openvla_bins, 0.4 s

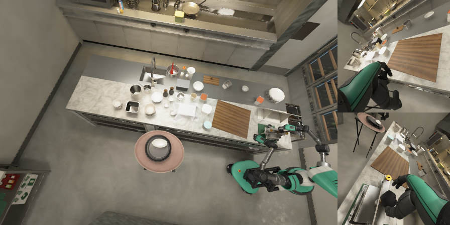R 1419 225 1755, -5 37 93, -91 -40 11, 62, tips 14 12 124, 24 89 126, 6 89 125, -10 40 66, -21 39 60. L 1018 317 1648, -6 37 93, 50 81 -30, 26, tips 16 -18 106, 17 -76 107, 6 -43 74, -10 -40 66, -21 -39 59. Base. Camera 1925, 5 -37 -93

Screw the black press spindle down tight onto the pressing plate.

129 127 128 128 128 128 186 129 123 128 128 128 128 128 128 128 128 128 128 128 128 128 128 128 128 128 128 128 70 128 128 128 128 128 128 128 128 128 128 128 128 128 128 128 128 128 128
